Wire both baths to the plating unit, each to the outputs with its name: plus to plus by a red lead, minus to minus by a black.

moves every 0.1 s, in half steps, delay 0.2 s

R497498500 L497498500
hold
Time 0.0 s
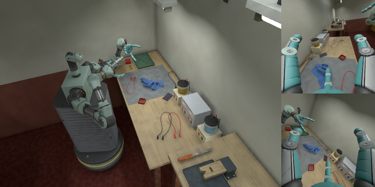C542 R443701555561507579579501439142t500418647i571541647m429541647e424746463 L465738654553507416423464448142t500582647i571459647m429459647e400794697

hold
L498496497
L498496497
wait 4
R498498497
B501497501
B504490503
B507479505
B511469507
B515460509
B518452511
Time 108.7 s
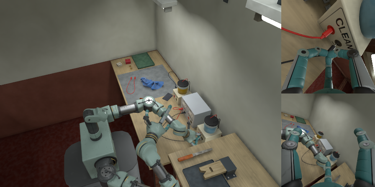C542 R512701429536507593593501464142t500418647i571541647m429541647e520746335 L577811462559579517576439522001t500506630i509496634m491497634e494750501

hold
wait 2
L496498501
L496498501502500499500
L498496504502502493500
L501496504503504490500
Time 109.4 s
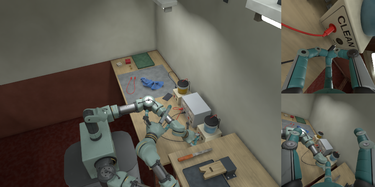C542 R512701428536507593593501464142t500418647i571541647m429541647e520746335 L575811461559579517576439522001t500506630i509496634m491497634e493750502

L502496506503504490500
L502496503
L505496503
L507496502
L508498504
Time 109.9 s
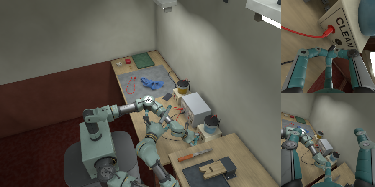C542 R512701428536507593593501464142t500418647i571541647m429541647e520746335 L576811462563576517573435519001t500506630i509496634m491497634e493751503

L509498505
L509498505
L508496504
L505496503
Lt500496498
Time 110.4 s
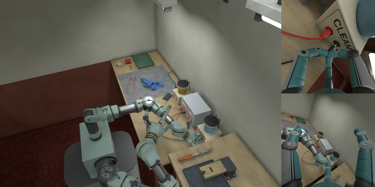C542 R512701428536507593593501464142t500418647i571541647m429541647e520746335 L578811462563576517573435519001t500506630i509496634m491497634e493751502

hold
hold
hold
hold
hold
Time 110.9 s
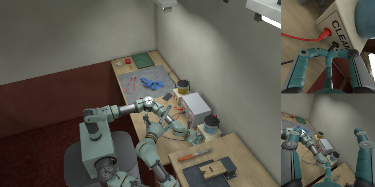C542 R512701428536507593593501464142t500418647i571541647m429541647e520746335 L579811463563576517573435519001t500506630i509496634m491497634e493751502

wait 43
L502498503
L507498505
L511496507
L513496507i488506491
L515496506
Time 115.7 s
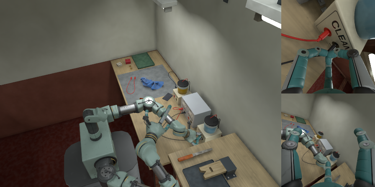C542 R512701428536507593593501464142t500418647i571541647m429541647e520746335 L580811463563576517573435519001t500506630i509496634m491496634e494752501

L515498506
hold
hold
L507498505
hold
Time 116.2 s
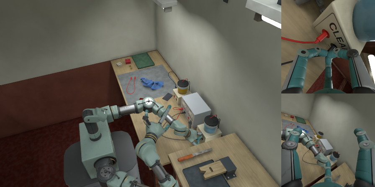C542 R512701428536507593593501464142t500418647i571541647m429541647e520746335 L581811463563576517573435520001t500505630i509495634m491496634e494752500

hold
L502498503
L497498502
L494498502
L493498501
L493498501
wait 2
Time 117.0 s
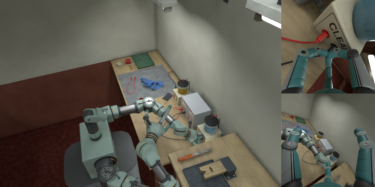C542 R512701428536507593593501464142t500418647i571541647m429541647e520746335 L581811463563576517573435519001t500506630i509496634m491496634e494752501

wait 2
Lt500498498i490504492m511504492
Lt500504500i497500495m503500495
L494496499t500511502i506495498m495495498
Lt500513503i508493499m492493499
Lt500512503i509492500m491492500
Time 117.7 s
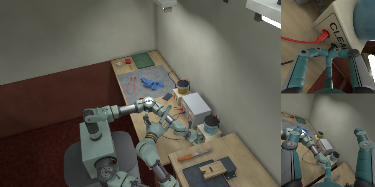C542 R512701428536507593593501464142t500418647i571541647m429541647e520746335 L581811463563576517573435519004t500509630i509497632m490496632e494752501

Lt500506501i508494501m494496501
Lt500502500i506495501
Li502499500
Li499501500
hold
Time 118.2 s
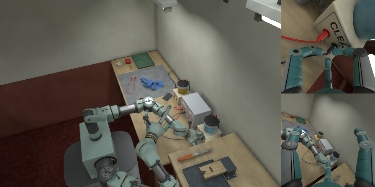C542 R512701428536507593593501464142t500418647i571541647m429541647e520746335 L580811463563576517573435519026t500520633i519488632m482490633e494752501

L497494502
L497492502i499501500
L494486502
L489480499
L482470496
L475462494
L472458494
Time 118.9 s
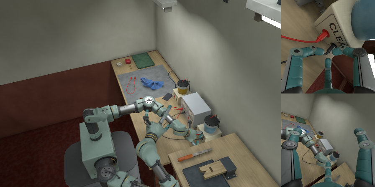C542 R512701428536507593593501464142t500418647i571541647m429541647e520746335 L580809463563576517573435519025t500520633i518490632m482490633e493750502

L472460494
L476468496
L482476496
L489486499
hold
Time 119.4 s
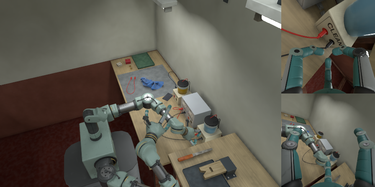C542 R512701428536507593593501464142t500418647i571541647m429541647e520746335 L575801461563576517573434519025t500520633i518490632m482490633e492744504

hold
hold
L488480497
L475464494
L461442490
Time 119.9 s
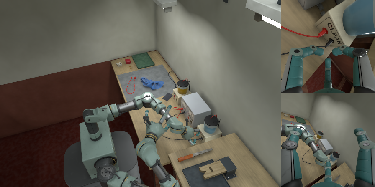C542 R512701428536507593593501464142t500418647i571541647m429541647e520746335 L574800461563576517573435519025t500520633i518490632m482490633e492743504

L450428488
L443418486
L442416485
L449426487
L460442491
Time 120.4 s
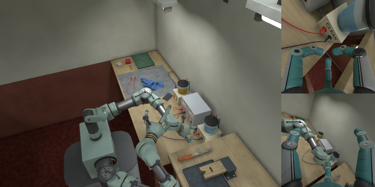C542 R512701428536507593593501464142t500418647i571541647m429541647e520746335 L565787458563575517573434519025t500520633i518490632m482490633e489732507

L473464495
hold
L494492499
hold
hold
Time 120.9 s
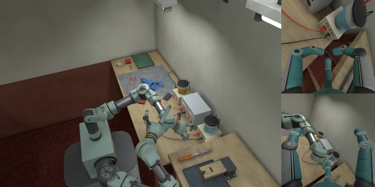C542 R512701428536507593593501464142t500418647i571541647m429541647e520746335 L560779457563576517573435519025t500520633i518490632m482490633e487726507

hold
B500502500
B500507500
B500514500
B500522501
B500529501
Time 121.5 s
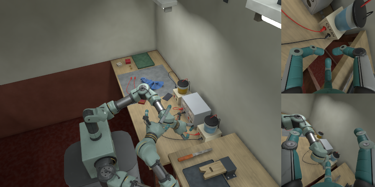C542 R511701430536507593593501464142t500418647i571541647m429541647e519746338 L559779459563576518573435519025t500520633i518490632m482490633e487726510

B500536501
B500543501
B500549501
B500554501
B500559502
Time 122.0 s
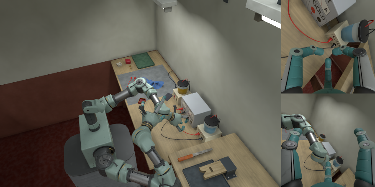C542 R505701451535507593593501464142t500418647i571541647m429541647e514746359 L553779480563576518573435520025t500520633i518490632m482490633e480726530

B500563502
B501566502
B501569501
B500571501
B500572502
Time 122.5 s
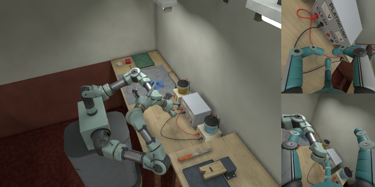C542 R495701485535507593594501465142t500418647i571541647m429541647e504746392 L543779514563576518573435520025t500520633i518490632m482490633e470726563

B500572502
B500572502
B500570502
B500568502
B500565502
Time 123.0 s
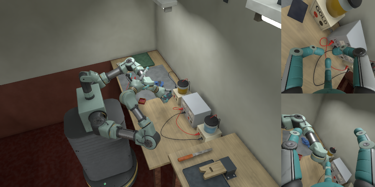C542 R484701523534507594594501466142t500418647i571541647m429541647e493746430 L531779552563576518573435521025t500520633i518490632m482490633e458726601

B500562501
B500557501
B500552501
B500546502
B500540501
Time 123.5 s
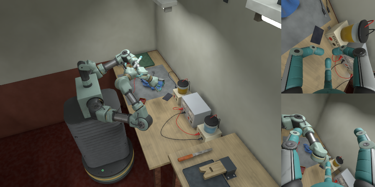C542 R474701555534507594594501466142t500418647i571541647m429541647e484746461 L521779584563576519573435521025t500520633i518490632m482490633e448726632

B500533501
B500526501
B500519501
B500512500
hold
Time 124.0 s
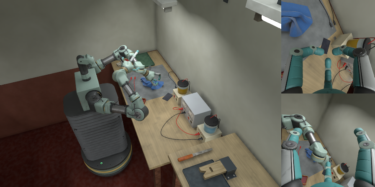C542 R469701572533507594594501466142t500418647i571541647m429541647e479746478 L516779601563576519573435521025t500520633i518490632m482490633e442726649

hold
hold
hold
hold
hold
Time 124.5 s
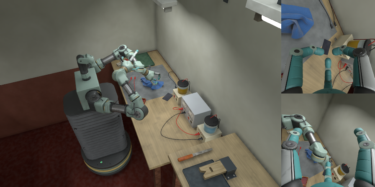C542 R469701571533507594594501466142t500418647i571541647m429541647e479746479 L516779601563576519573435521025t500520633i518490632m482490633e442726650

hold
hold
hold
L486500511500494500500
L473504524498486501500
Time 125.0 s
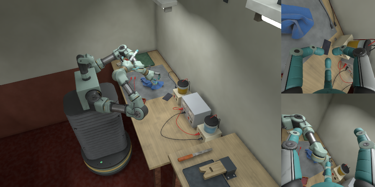C542 R468701572533507594594501466142t500418647i571541647m429541647e479746479 L516779601563576519573435521025t500520633i518490632m482490633e442726650

L456508537500474503500
L443512547498468504500
L432514556498460504500
L424516565497456505500
L422518569497452505500
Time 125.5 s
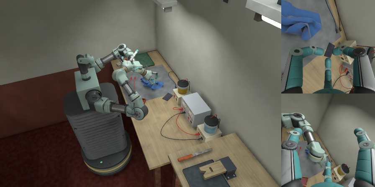C542 R468701572533507594594501466142t500418647i571541647m429541647e479746479 L507781609557577528569436534025t500520633i518490632m482490633e440724653

L419518571497452505500
L419520571497450505500
L419518571497450505500
L419518571497450505500
L419518571495452504500
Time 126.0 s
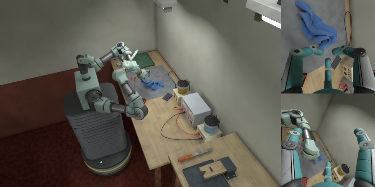C542 R468701572533507594594501466142t500418647i571541647m429541647e479746479 L491786623542580543555439557025t500520633i518490632m482490633e436722659

L419518571495452504500
L419520571495452504500
L417524573495450504500
L416528574495450504500
L413538576494452502500
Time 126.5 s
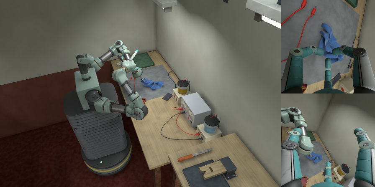C542 R468701572533507594594501466142t500418647i571541647m429541647e479746479 L474790638524582552534443575025t500520633i518490632m482490633e431724669

L411550578494454502500
L416562574496460501500
L422566566497466502500
L435562553498474501500
L447552542498480501500
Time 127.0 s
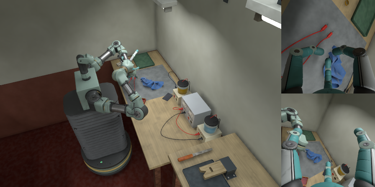C542 R468701572533507594594501466142t500418647i571541647m429541647e479746479 L456801653506584553510446584025t500520633i518490632m482490633e422732682

L461538531500486500500
L472526522499490498500
L484514512
hold
hold
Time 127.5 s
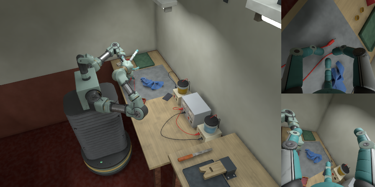C542 R468701572533507594594501466142t500418647i571541647m429541647e479746479 L448809660501585553501447585025t500520633i518490632m482490633e417738688

L497498500
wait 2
L502506509
L504516518
L505528526500500503500
L505534532
